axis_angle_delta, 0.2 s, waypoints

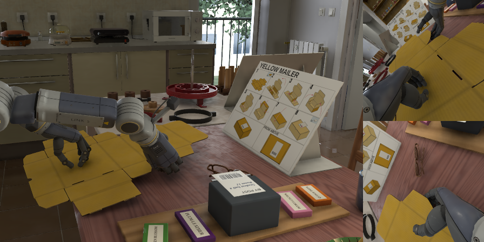R 740 -83 820, 39 86 -32, 42 -48 -77, 67, tips 15 6 124, 21 88 126, 4 88 125, -13 88 122, -27 89 109. L 484 19 770, 12 1 -99, -99 -6 -12, 13, tips 17 -41 119, 21 -64 123, 4 -72 124, -12 -75 122, -28 -76 109. Base. Camera 391 -1042 1219, 36 89 -30, 93 -37 1

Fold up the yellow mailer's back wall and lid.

right position: -0.2 0.0 0.4; rotation: -0.49 -0.50 0.72 1.0; thumb: 0.0 0.0 0.0; index: 0.0 -0.1 0.0; middle: 0.0 0.0 0.0; ring: 0.0 -0.1 0.0; little: 0.0 0.2 0.0
left position: 0.4 0.1 -0.6; rotation: -0.07 1.00 0.00 5.7; gripper: 3.1; thumb: -0.2 1.6 0.5; index: 0.0 -0.6 0.3; middle: 0.0 -0.1 0.2; ring: 0.0 0.4 0.0; little: 0.0 0.3 0.0
base: 0.0 0.0 0.0
